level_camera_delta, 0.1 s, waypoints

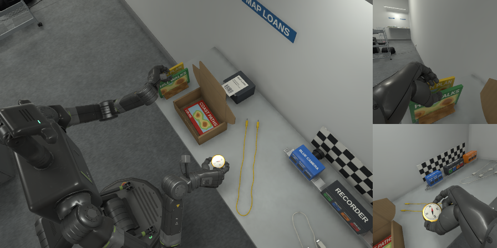R 19 1004 375, 26 62 74, 95 0 -32, 30, tips 18 15 125, 18 75 126, 6 45 63, -10 42 56, -22 42 51. L -195 1035 846, 54 70 47, 46 23 -86, 22, tips 15 -28 124, 21 -65 125, 4 -66 125, -13 -66 121, -27 -68 109. Base. Camera 1185, -9 87 48, 99 10 0

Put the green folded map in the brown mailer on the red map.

R500499500500500500485t502532492i502468490m500500500r500500500l501499501 L505531505500501500501t500500500i500500500m500502500r500500500l500502500 B500499500
